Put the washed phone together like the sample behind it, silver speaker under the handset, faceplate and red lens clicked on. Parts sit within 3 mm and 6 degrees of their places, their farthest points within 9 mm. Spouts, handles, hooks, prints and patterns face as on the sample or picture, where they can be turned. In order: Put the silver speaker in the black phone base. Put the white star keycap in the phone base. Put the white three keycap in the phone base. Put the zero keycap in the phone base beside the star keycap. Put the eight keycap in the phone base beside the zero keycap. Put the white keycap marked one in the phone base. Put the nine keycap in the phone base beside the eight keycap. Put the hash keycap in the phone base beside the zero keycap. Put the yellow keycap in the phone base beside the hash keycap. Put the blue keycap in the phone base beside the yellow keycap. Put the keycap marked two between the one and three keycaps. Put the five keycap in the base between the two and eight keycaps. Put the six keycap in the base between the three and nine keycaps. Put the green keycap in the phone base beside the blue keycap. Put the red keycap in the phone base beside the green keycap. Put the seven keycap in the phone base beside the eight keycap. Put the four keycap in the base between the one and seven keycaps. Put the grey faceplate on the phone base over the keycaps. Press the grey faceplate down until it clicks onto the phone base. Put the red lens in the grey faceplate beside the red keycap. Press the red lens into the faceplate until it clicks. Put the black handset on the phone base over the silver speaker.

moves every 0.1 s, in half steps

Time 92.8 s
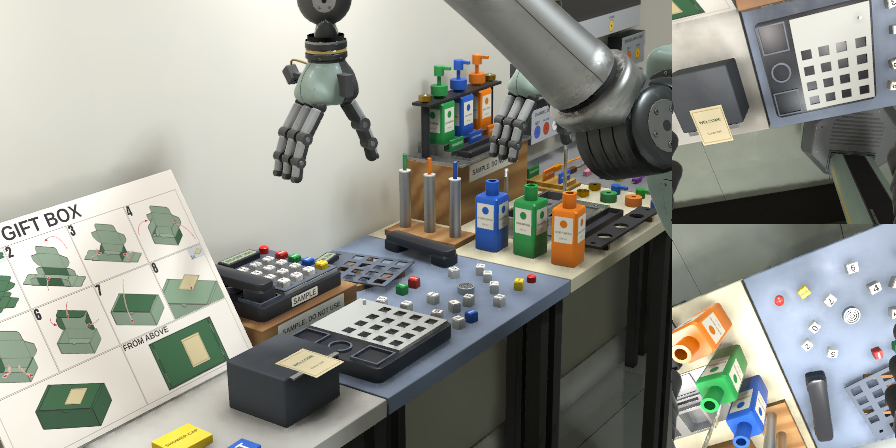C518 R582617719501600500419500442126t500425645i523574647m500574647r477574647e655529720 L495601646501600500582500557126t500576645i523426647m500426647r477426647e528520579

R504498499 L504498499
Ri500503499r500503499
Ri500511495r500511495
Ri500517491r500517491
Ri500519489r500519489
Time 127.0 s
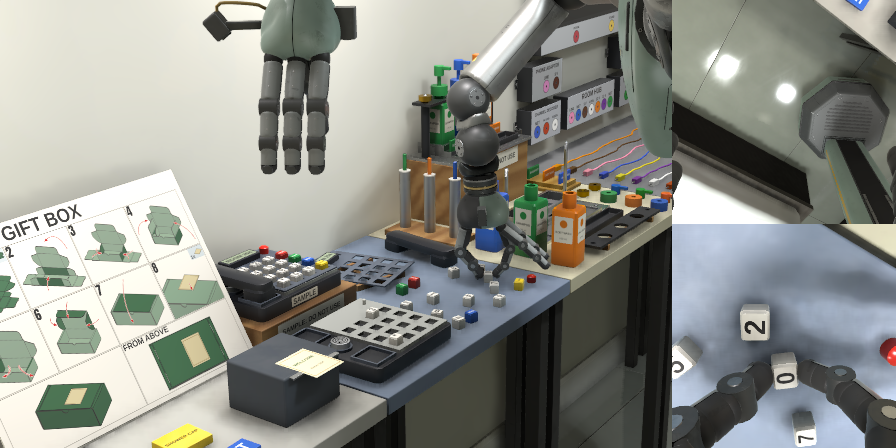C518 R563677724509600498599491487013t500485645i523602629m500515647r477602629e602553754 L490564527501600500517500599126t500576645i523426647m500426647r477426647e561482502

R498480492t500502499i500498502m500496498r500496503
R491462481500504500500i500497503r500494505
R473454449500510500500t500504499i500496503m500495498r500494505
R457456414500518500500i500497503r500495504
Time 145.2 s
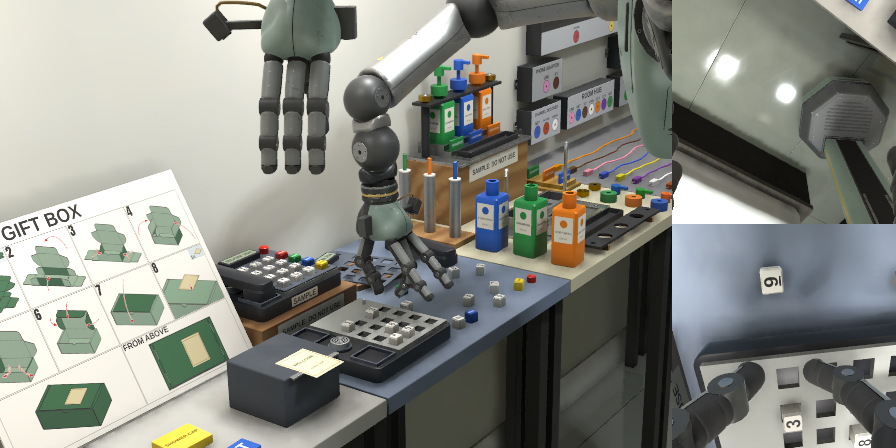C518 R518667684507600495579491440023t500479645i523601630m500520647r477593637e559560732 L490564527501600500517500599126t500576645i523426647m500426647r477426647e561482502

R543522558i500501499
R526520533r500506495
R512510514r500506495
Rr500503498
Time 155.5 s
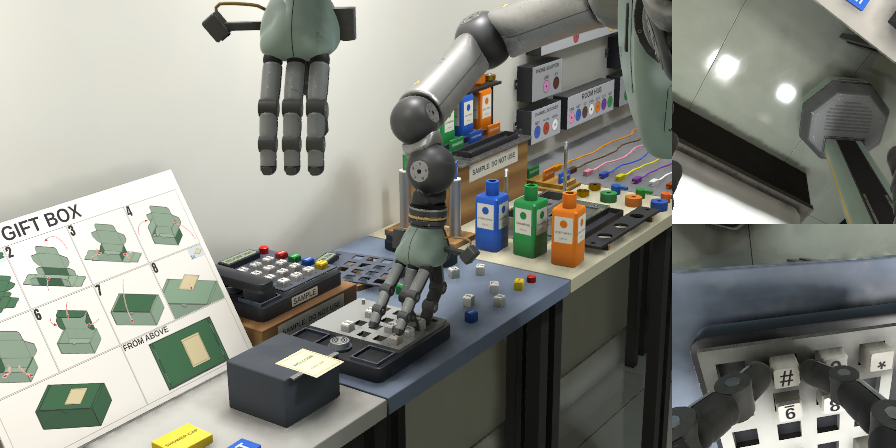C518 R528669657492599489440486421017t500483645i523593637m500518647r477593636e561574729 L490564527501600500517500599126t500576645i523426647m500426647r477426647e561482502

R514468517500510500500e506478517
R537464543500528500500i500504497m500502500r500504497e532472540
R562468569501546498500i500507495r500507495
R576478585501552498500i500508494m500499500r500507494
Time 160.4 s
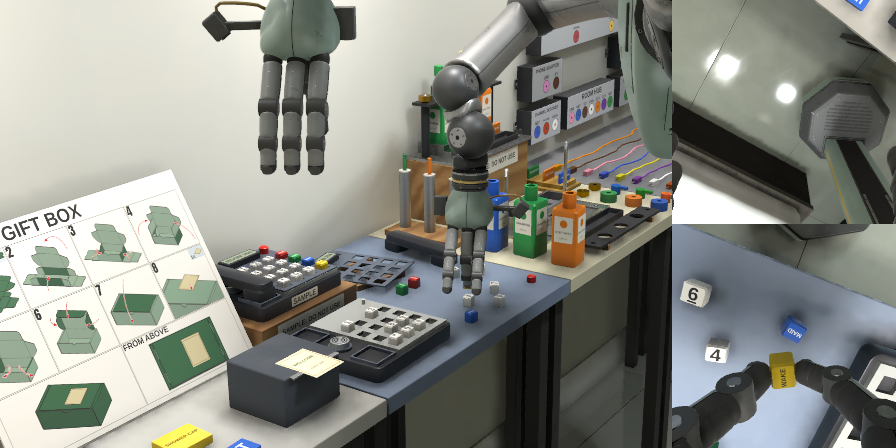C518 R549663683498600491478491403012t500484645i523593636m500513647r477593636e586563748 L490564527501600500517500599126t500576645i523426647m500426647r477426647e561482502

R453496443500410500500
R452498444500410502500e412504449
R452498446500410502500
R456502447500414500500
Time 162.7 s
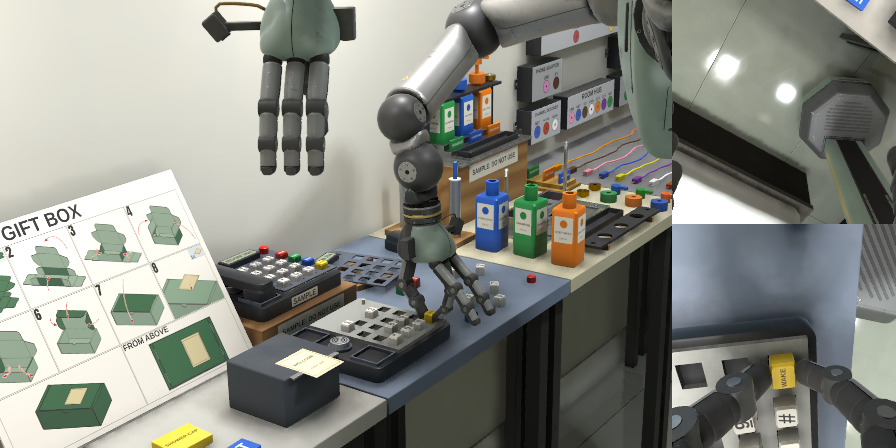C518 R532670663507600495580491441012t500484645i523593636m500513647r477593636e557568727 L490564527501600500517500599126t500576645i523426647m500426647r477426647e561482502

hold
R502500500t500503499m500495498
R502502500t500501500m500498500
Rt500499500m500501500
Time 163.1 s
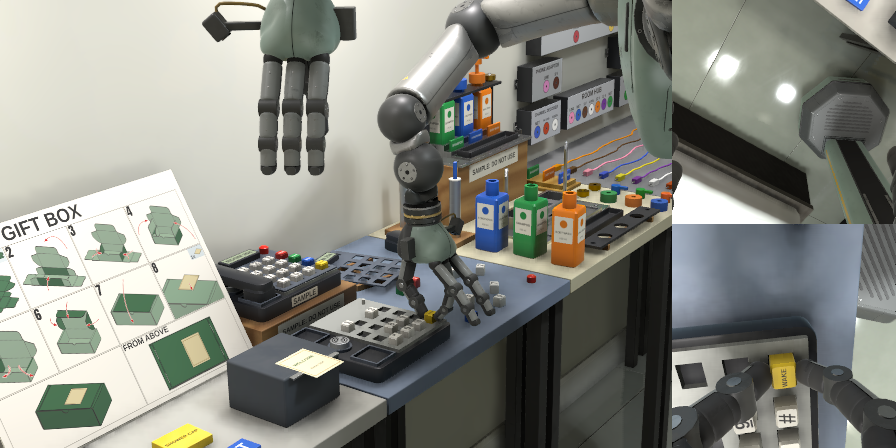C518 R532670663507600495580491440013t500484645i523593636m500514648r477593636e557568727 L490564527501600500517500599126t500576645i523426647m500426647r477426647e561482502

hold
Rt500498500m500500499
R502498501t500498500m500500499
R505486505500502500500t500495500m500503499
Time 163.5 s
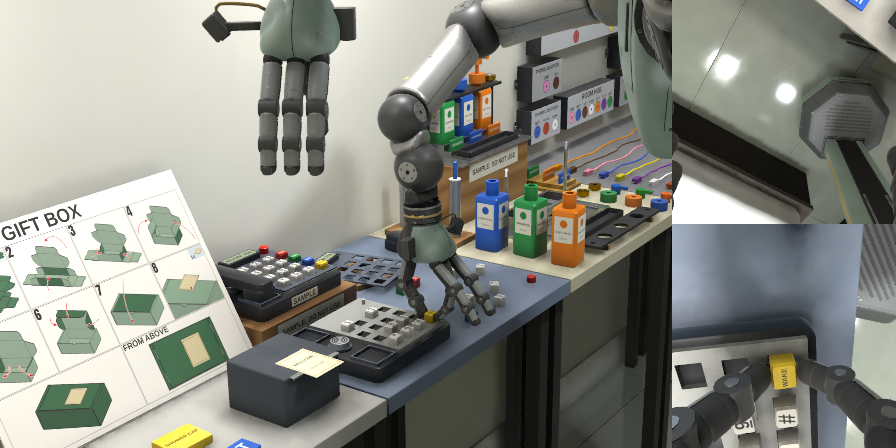C518 R532669663507600495580491440015t500483645i523593636m500515647r477593636e557568727 L490564527501600500517500599126t500576645i523426647m500426647r477426647e561482502

R513472511498504500500t500497500m500502500
R539474536498512499500t500495500i500502499m500505500r500502499e535478541
R566488560497522497500t500498500i500505496m500503500r500505496
R574508567495524495500i500507495r500507495
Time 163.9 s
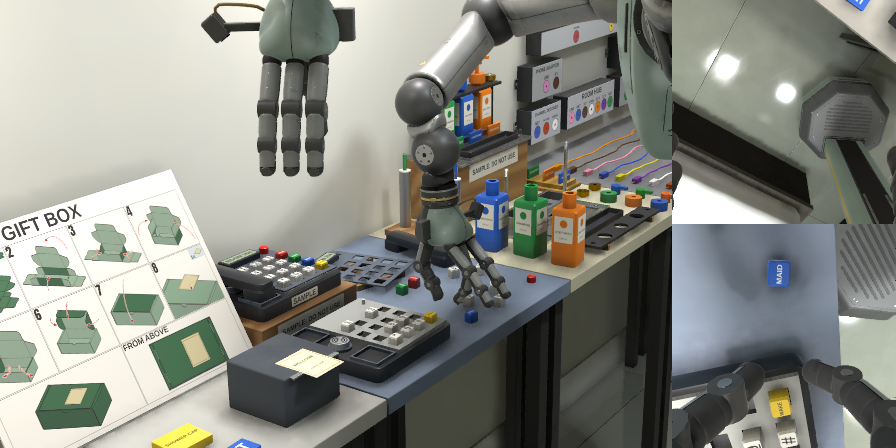C518 R542666672508599492572489432023t500479645i523596634m500519647r477596634e565565735 L490564527501600500517499599126t500576645i523426647m500426647r477426647e561482502

R568524560495522495500i500506495r500506495
R547528542497516497500i500505496r500505496
R524522523500508498500
R508512508r500504497
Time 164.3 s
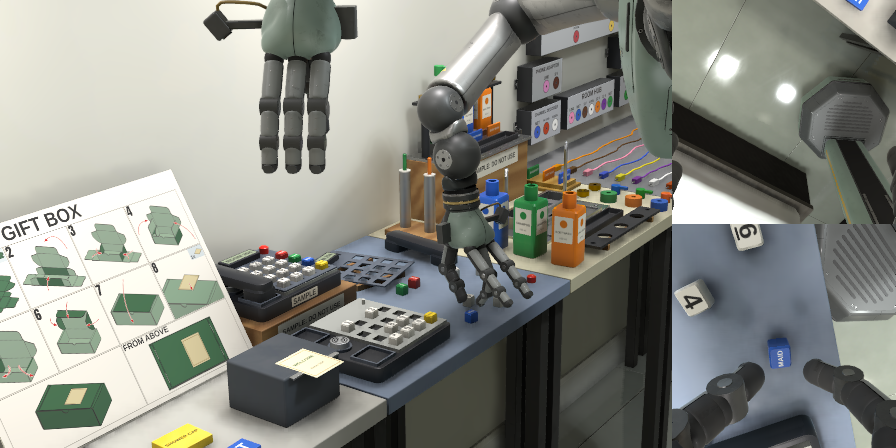C518 R550671680509599489565486425024t500479645i523602630m500520647r477600631e577566743 L490564527501600500517500599126t500576645i523426647m500426647r477426647e561482502

Ri500501499r500503497
Rr500502498
hold
R502502501
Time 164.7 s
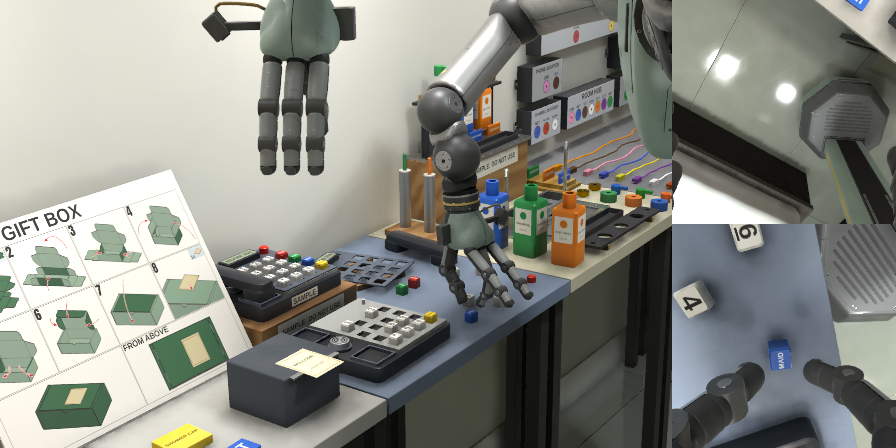C518 R550671680509599490565486425024t500479645i523602629m500520647r477603629e578566743 L490564527501600500517500599126t500576645i523426647m500426647r477426647e561482502

R502512500
R501522498
R502522500500502500500
R504518499t500502500m500498500
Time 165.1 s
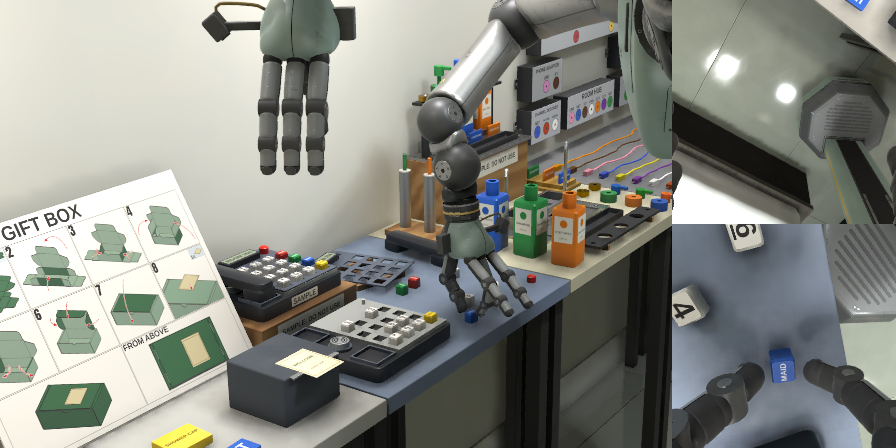C518 R550675680509599490564486425024t500479645i523603629m500520647r477603629e577568742 L490564527501600500517500599126t500576645i523426647m500426647r477426647e561482502

R502510500t500505500m500495500
R502506500m500495500
Rt500505500m500494500
Rt500505500m500494500
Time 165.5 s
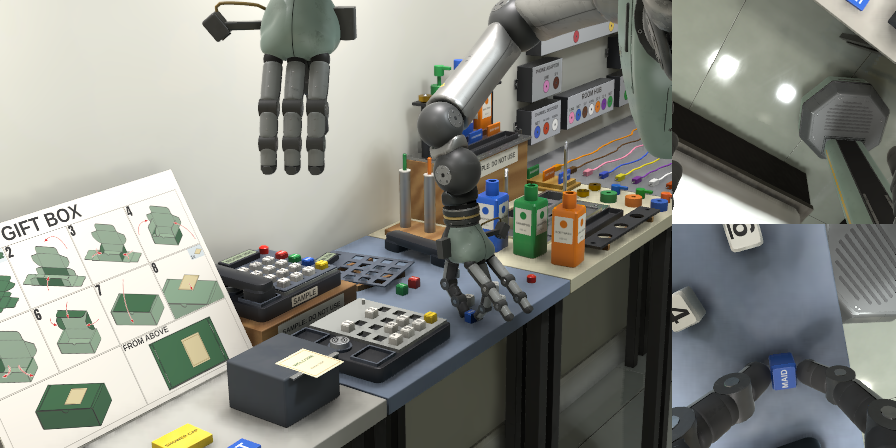C518 R550677680509599489564486425014t500483645i523603629m500515647r477603629e577569742 L490564527501600500517500599126t500576645i523426647m500426647r477426647e561482502

Rt500505500m500494500
R502494500t500502499i500498501m500495498r500498502
R500478500i500495504r500495504
R491460496500496500500i500495505r500494505
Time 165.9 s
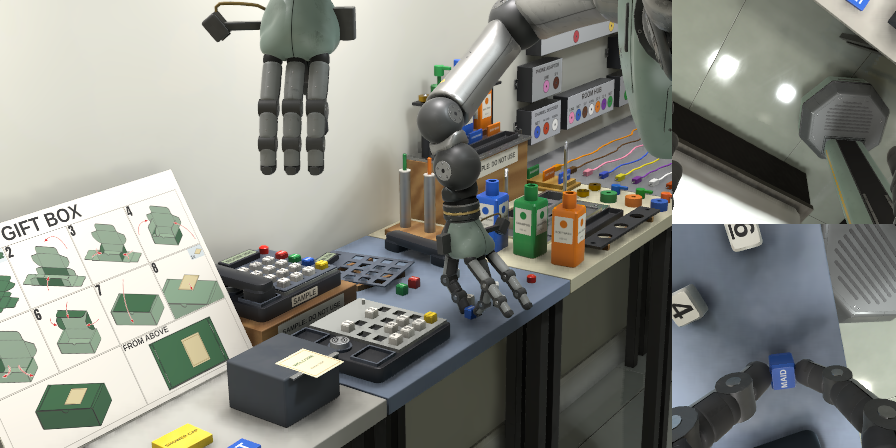C518 R550675680509599490564486425013t500483645i523600631m500514647r477601630e577568742 L490564527501600500517500599126t500576645i523426647m500426647r477426647e561482502

R460442479500488500500i500497503
R427438462500482500500t500503499i500495504m500497499r500495504e430474465
R409456454500478500500e416480448
R406478453500476500500
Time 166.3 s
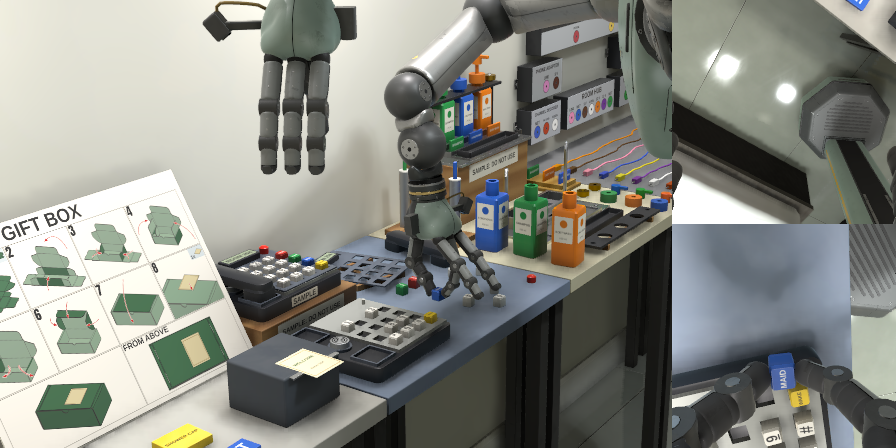C518 R534663672510599491575486435013t500483645i523595635m500514647r477595636e565563736 L490564527501600500517500599126t500576645i523426647m500426647r477426647e561482502

R434498464500482500500i500498502r500498501
R464508480500490500500
R488508495
Ri500502498
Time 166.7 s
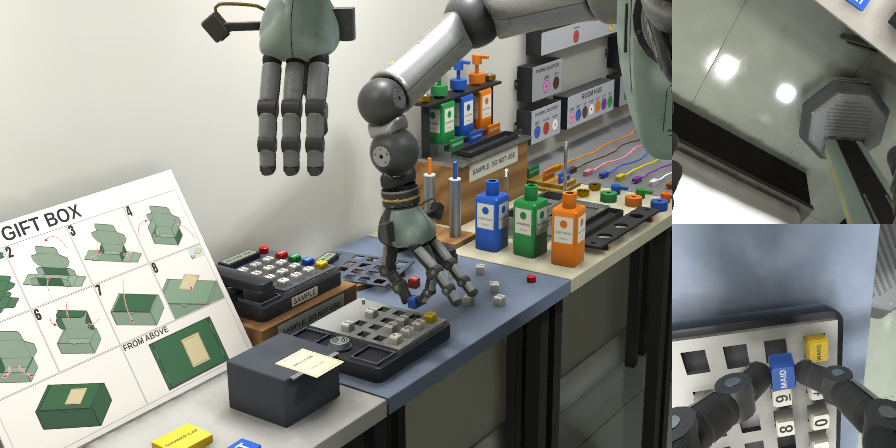C518 R526665668512599491579486440013t500483645i523594636m500514647r477593636e557564728 L490564527501600500517500599126t500576645i523426647m500426647r477426647e561482502

R502500501
hold
R500502500
R502510501503498503500
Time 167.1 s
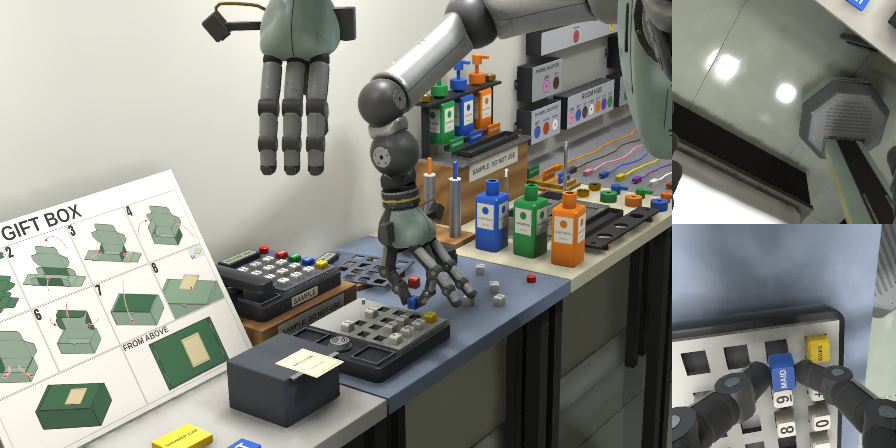C518 R526665668511599492579486440013t500483645i523592638m500514647r477593636e557564728 L490564527501600500517500599126t500576645i523426647m500426647r477426647e561482502

R504518501
R504518501502498501500
R502514501
R500508500
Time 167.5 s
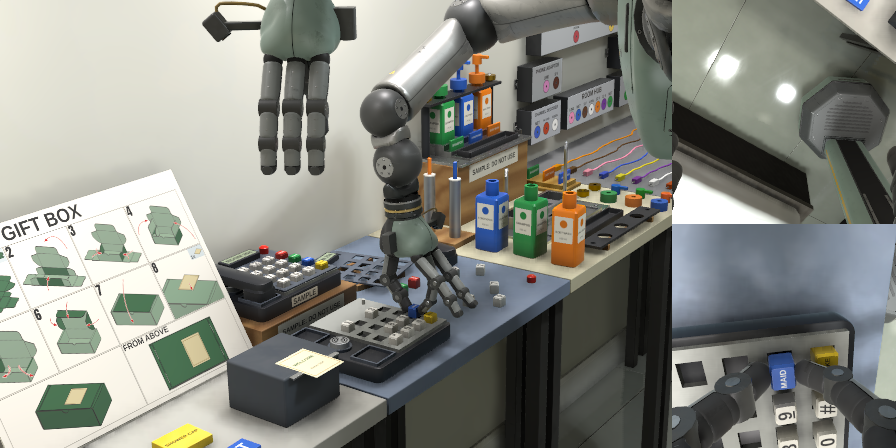C518 R526669668510599494580488441013t500483645i523592638m500514647r477593636e556566727 L490564527501600500517500599126t500576645i523426647m500426647r477426647e561482502

R502506500
hold
hold
R502500501t500502499i500504497m500498499
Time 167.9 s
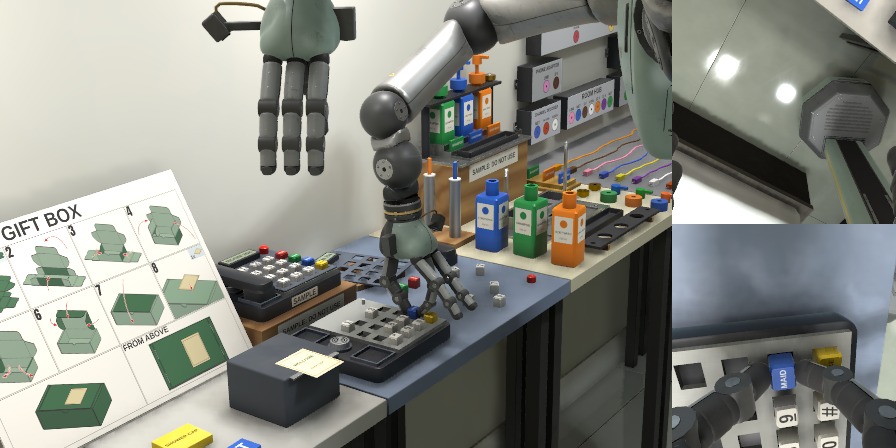C518 R526669668510599493580488441013t500483645i523592638m500514647r477593636e556567727 L490564527501600500517500599126t500576645i523426647m500426647r477426647e561482502

R500500502t500501500i500501499m500499500
Rt500499500i500501500m500501500
hold
Rt500498500i500501499m500501500
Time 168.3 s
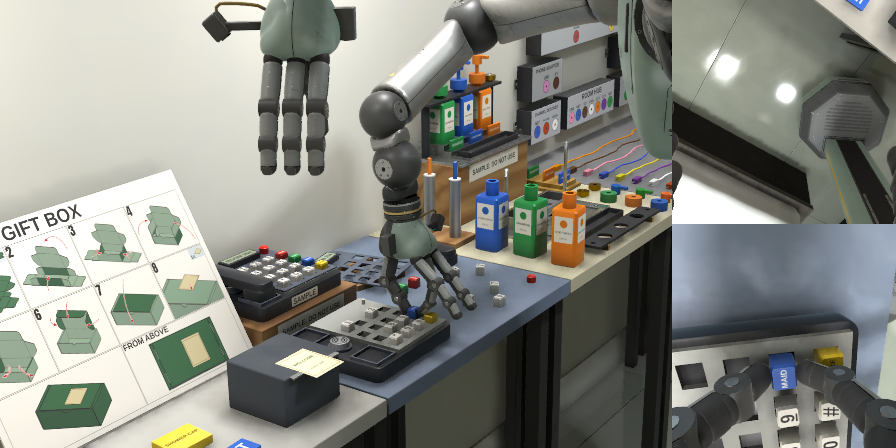C518 R526669668510599493580488441014t500483645i523592638m500515647r477593636e556567727 L490564527501600500517500599126t500576645i523426647m500426647r477426647e561482502

R502498501t500498500m500501500
R507486511t500496500m500504500
R517472527502496500500t500498500m500502500
R535472561503490497500t500497500i500504498m500504500r500503498
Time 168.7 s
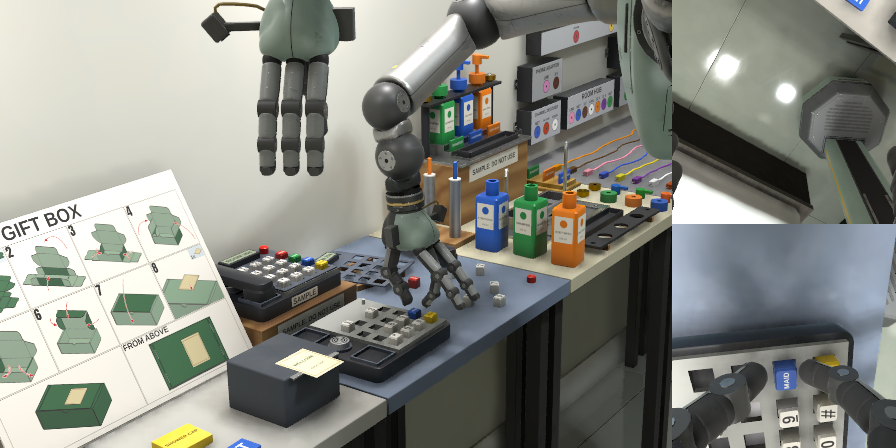C518 R527667671510599494581488442019t500480645i523592638m500517647r477593636e558565729 L490564527501600500517500599126t500576645i523426647m500426647r477426647e561482502

R554480596505484495500i500507495r500506496
R562490613507480494500t500499500i500508494r500507495e561472555
R562498613509480494500r500506495e561474549
R561504609509482494500i500504496e564482544
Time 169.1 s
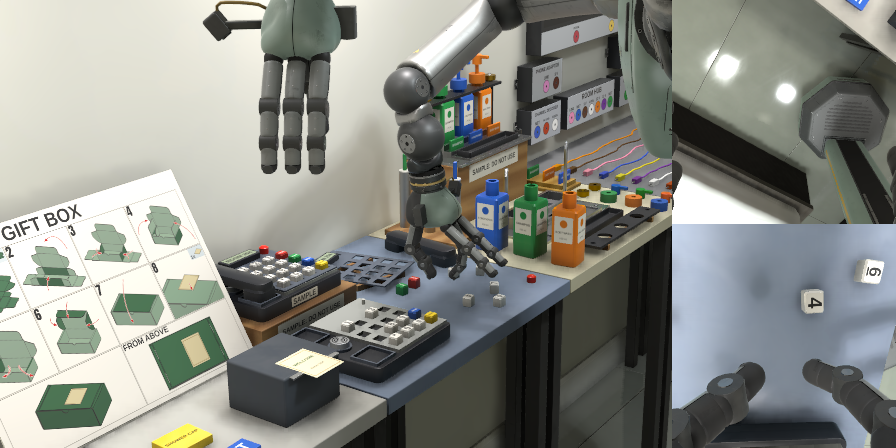C518 R541664696515599502588487454023t500479645i523600632m500519647r477600631e571559741 L490564527501600500517500599126t500576645i523426647m500426647r477426647e561482502

R561508609509482496500i500503497r500503498e565482540
R562512611509480496500e570488537
R559512607509480496500e567492529
R560516605509482496500e564488526
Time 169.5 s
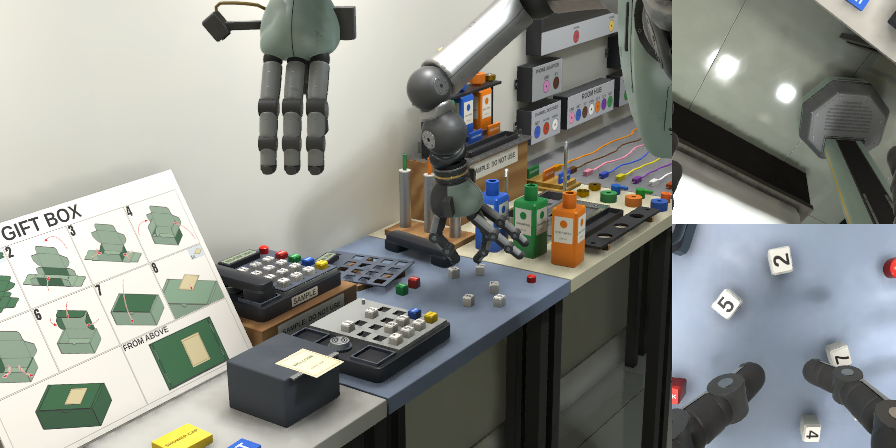C518 R554667720517598510593487467023t500479645i523602629m500520647r477601631e587556750 L490564527501600500517500599126t500576645i523426647m500426647r477426647e561482502

R553520594507484496500r500502498
R539520569505490497500r500502498
R524516540504494499500
R510508516
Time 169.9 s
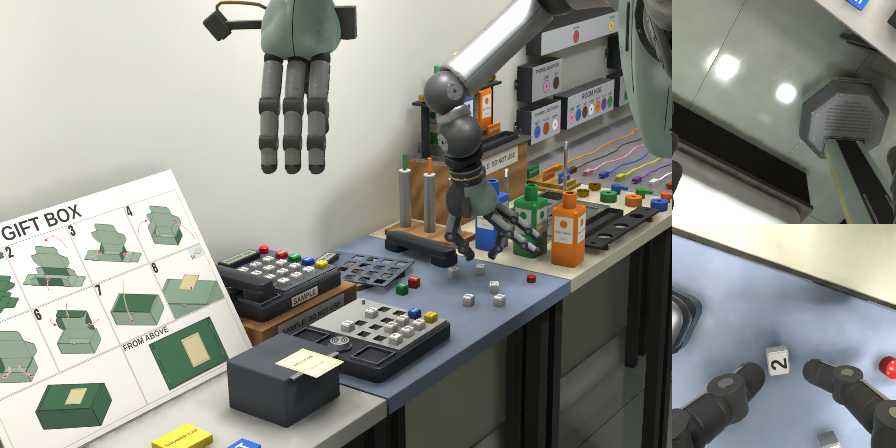C518 R560671733518597514595486473023t500479645i523602629m500520647r477601631e596555753 L490564527501600500517500599126t500576645i523426647m500426647r477426647e561482502

hold
hold
Rr500503497
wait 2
R500498498
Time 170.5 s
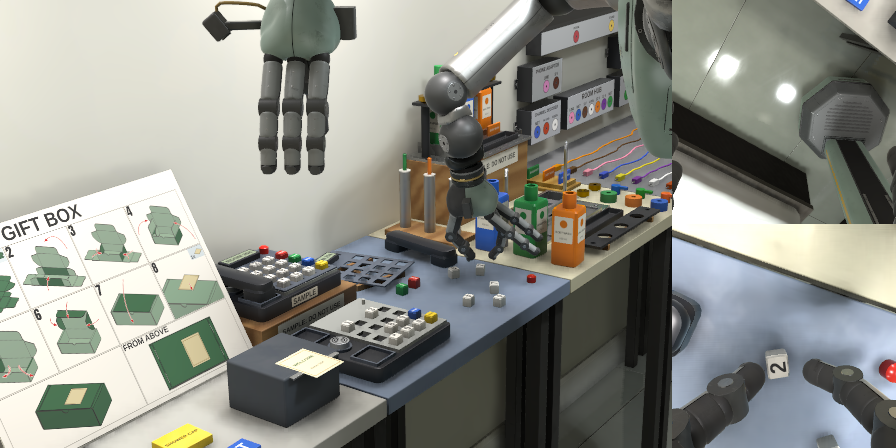C518 R561671733518597515595487473023t500479645i523602629m500520647r477601631e597555753 L490564527501600500517500599126t500576645i523426647m500426647r477426647e561482502

hold
hold
R501498498
hold
hold
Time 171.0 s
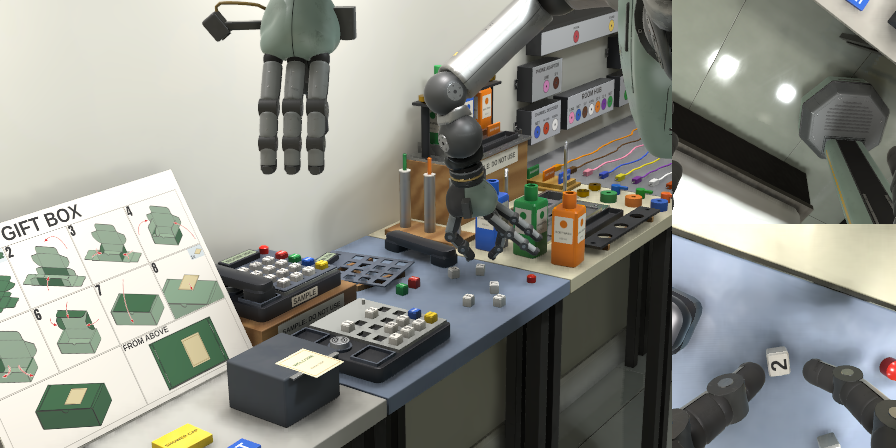C518 R561671733518597515595487473023t500479645i523602629m500520647r477601631e596555753 L490564527501600500517500599126t500576645i523426647m500426647r477426647e561482502

R502510500500498500500
R500522500
R500522500
R502516500t500502500m500497500r500502498
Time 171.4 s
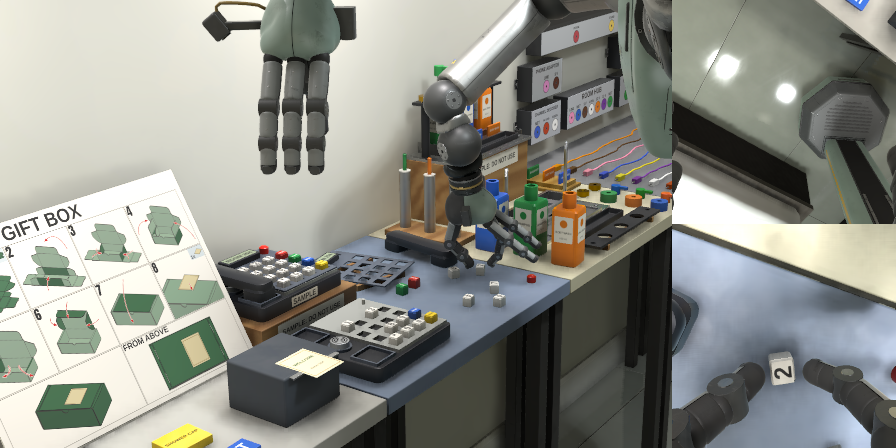C518 R560675733518597515595486474023t500479645i523602629m500520647r477601631e595557752 L490564527501600500517500599126t500576645i523426647m500426647r477426647e561482502

R501510498t500505500m500494500
R501504498
R502500500t500505500m500494500
Rt500505500m500494500
Rt500501500m500497499
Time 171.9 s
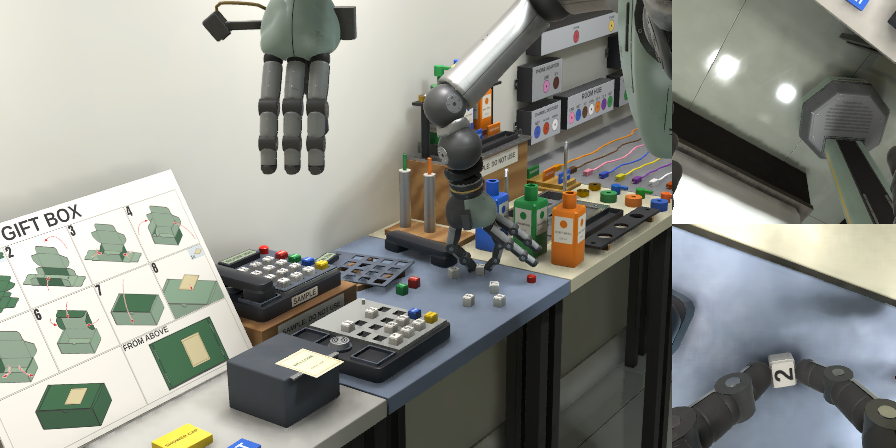C518 R560676733518597515596487474013t500483645i523602629m500514648r477600632e594558752 L490564527501600500517500599126t500576645i523426647m500426647r477426647e561482502

R502496500t500502499i500497503m500495498r500501499
R500480498i500495504m500495497r500499501
R494460491t500505499i500494505m500493498
R473444465500504500500m500494498r500499501
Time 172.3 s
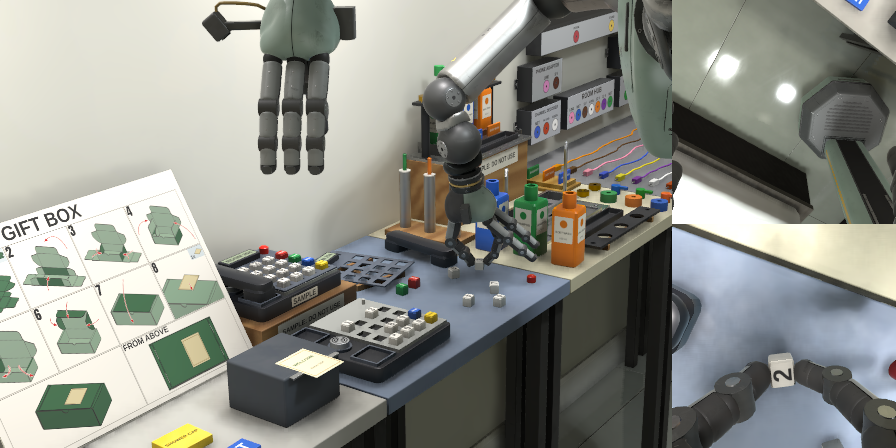C518 R560672732518597515596487474012t500483645i523598633m500513647r477599633e595556752 L490564527501600500517500599126t500576645i523426647m500426647r477426647e561482502

R453438439500510500500i500496503r500499501
R438450420500514500500e413482472
R429466408500516498500e391476458
R424478407500516498500e386482445
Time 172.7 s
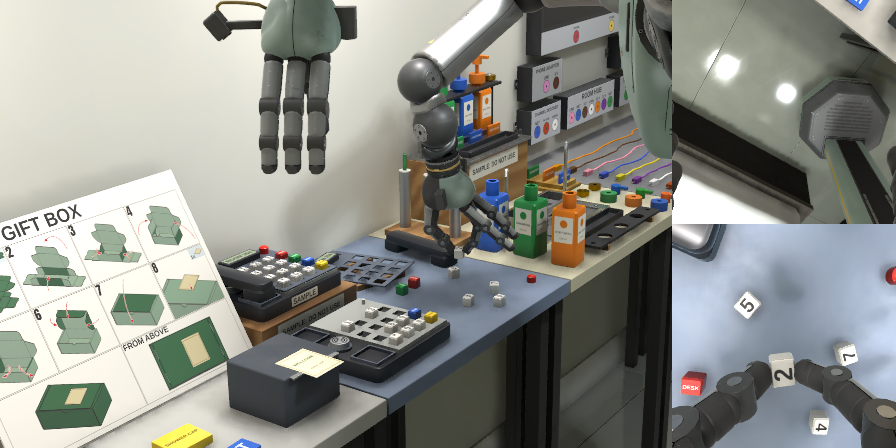C518 R547662716519597513593487465012t500484646i523595636m500513647r477598633e579552747 L490564527501600500517500599126t500576645i523426647m500426647r477426647e561482502

R427486409500514500500t500504498i500498501e392480437
R427490409500514500500e399488430
R428492406500516500500e410498427
R428496406500516500500e414494418
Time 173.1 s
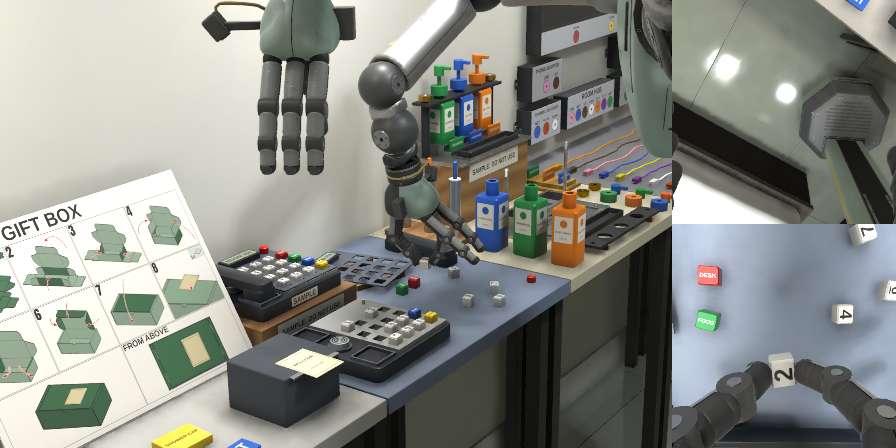C518 R532660699521597511589486456012t500484645i523593637m500513647r477598634e558550732 L490564527501600500517500599126t500576645i523426647m500426647r477426647e561482502

R426498407500516500500e421496412
R427502409499516502500e431498412
R429506408499514502500e434502403
R430508414500514500500e445510400
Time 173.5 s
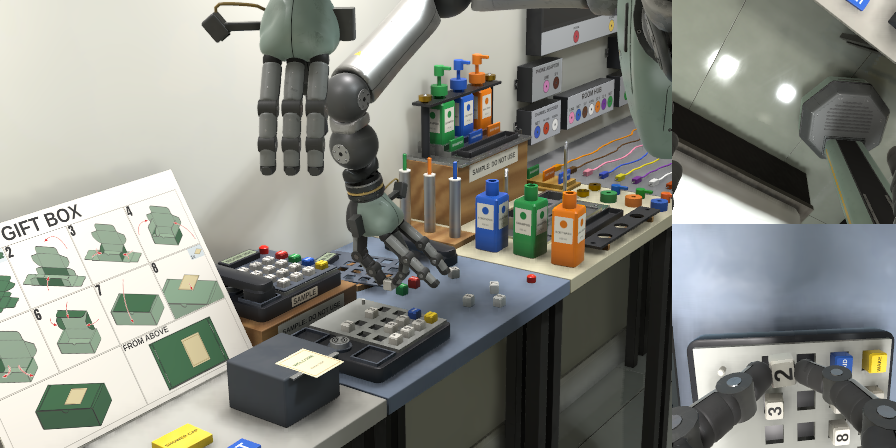C518 R516660678522597509582486445012t500484645i523592637m500513647r477598634e542549712 L490564527501600500517500599126t500576645i523426647m500426647r477426647e561482502

R439514424500512500500e457520405
R458518446499508502500e472526433
R479516472499506502500
R494510491
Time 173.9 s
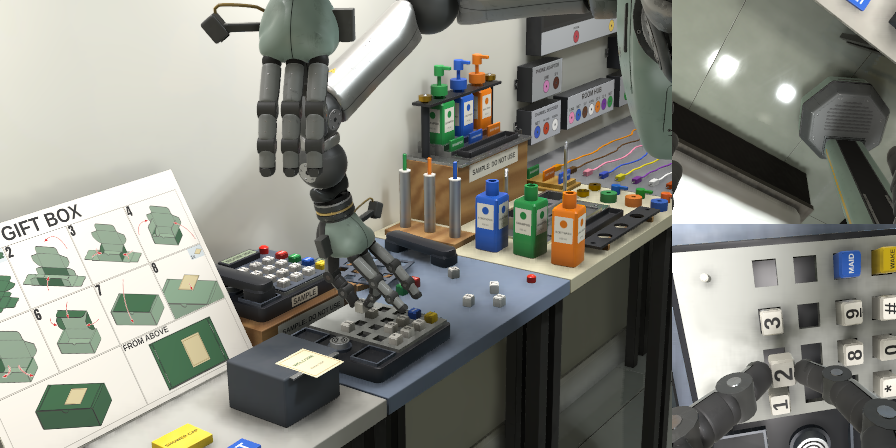C518 R504664663523597507578486438012t500484645i523592637m500513647r477598634e535553698 L490564526501600500517499599126t500576645i523426647m500426647r477426647e561482502

R500502500
hold
hold
hold
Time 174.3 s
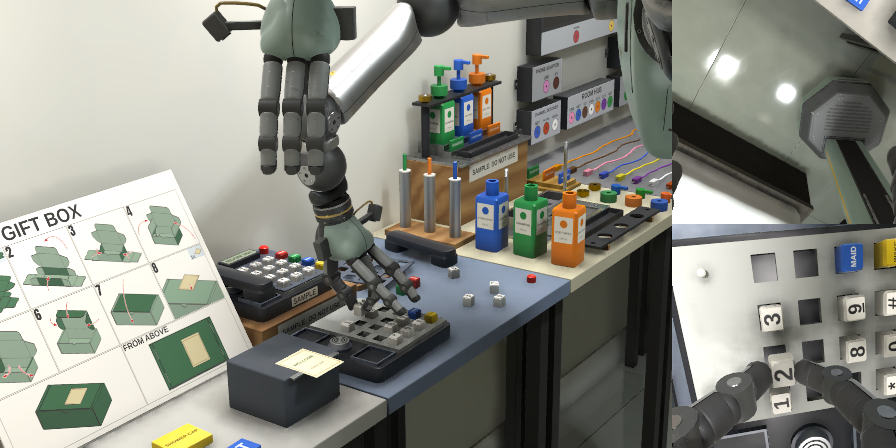C518 R504665663522597506577486438012t500484645i523592637m500513647r477598634e535554697 L490564527501600500517500599126t500576645i523426647m500426647r477426647e561482502

hold
R503498503
R503498505
hold
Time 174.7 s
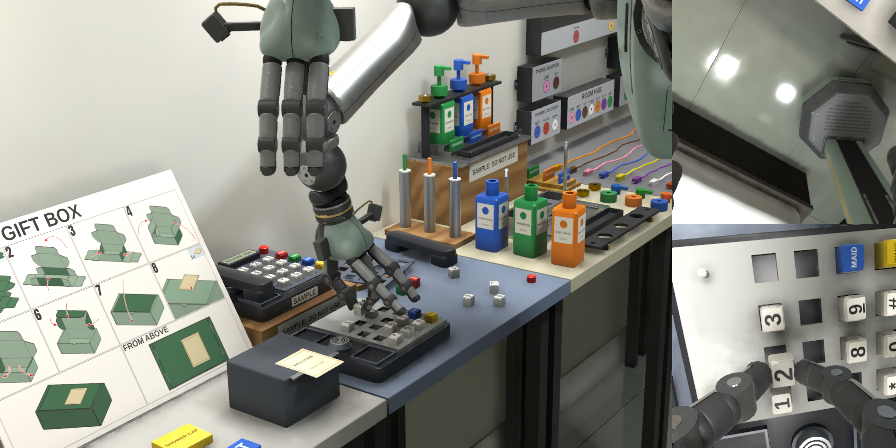C518 R504665663522597506577486438012t500484645i523592637m500513647r477598634e535554698 L490564527501600500517499599126t500576645i523426647m500426647r477426647e561482502

hold
hold
R502508500500498498500
R500518502
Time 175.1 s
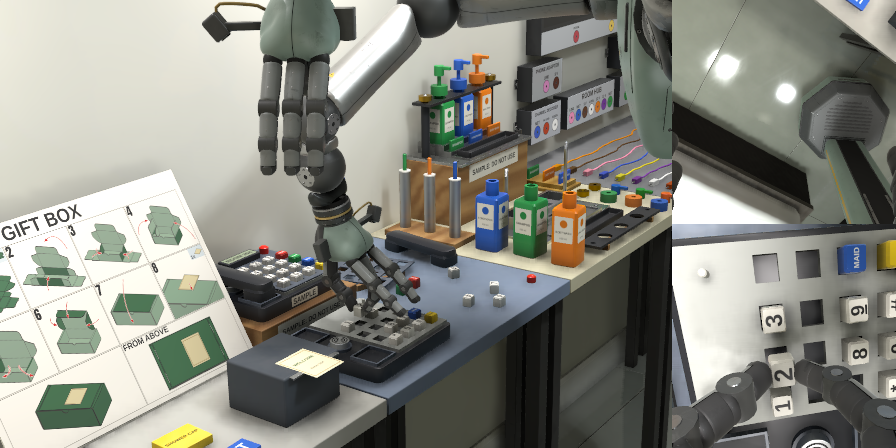C518 R503666663523597507578486439012t500484645i523592637m500513647r477598634e535554697 L490564527501600500517500599126t500576645i523426647m500426647r477426647e561482502

R500520502501498498500
R502514501
R502508501
R502506501
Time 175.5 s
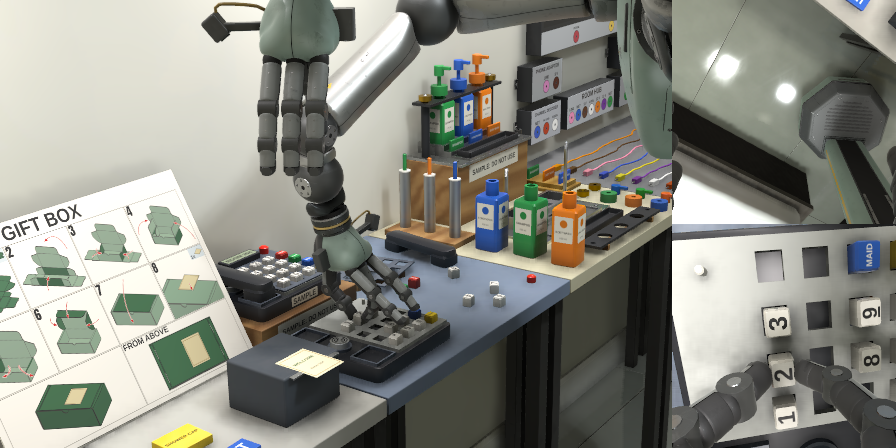C518 R503669663524597507578485439012t500484645i523592637m500513647r477598634e535557694 L490564527501600500517500599126t500576645i523426647m500426647r477426647e561482502

hold
hold
hold
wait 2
R502500501t500502499m500497499
